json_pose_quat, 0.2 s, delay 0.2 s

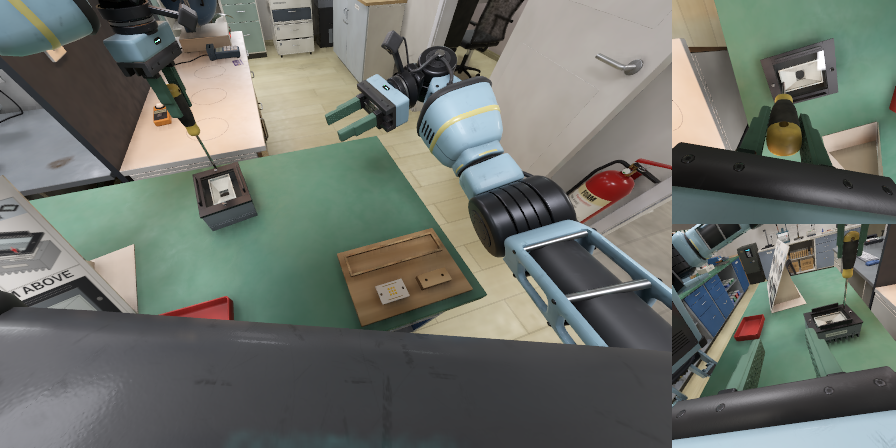R 566 27 247, -45 85 -26, 88 47 0, 50. L 603 354 255, -2 0 -100, -100 -3 2, 33. Base. Head 4 55. Camera 162 5 490, 58 4 -82, 6 -100 0
{"right": {"position": [0.566, 0.027, 0.247], "rotation": [0.522, -0.408, -0.679, -0.316], "gripper": 0.050}, "left": {"position": [0.603, 0.354, 0.255], "rotation": [0.007, 0.716, -0.698, -0.005], "gripper": 0.033}, "base": [0.000, 0.000, 0.000], "head": [0.065, 0.956]}

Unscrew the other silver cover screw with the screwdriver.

{"right": {"rotation": [0.522, -0.407, -0.680, -0.316]}, "left": {"position": [0.620, 0.364, 0.254], "rotation": [0.005, 0.367, -0.930, -0.002], "gripper": 0.000}, "head": [0.063, 0.954]}
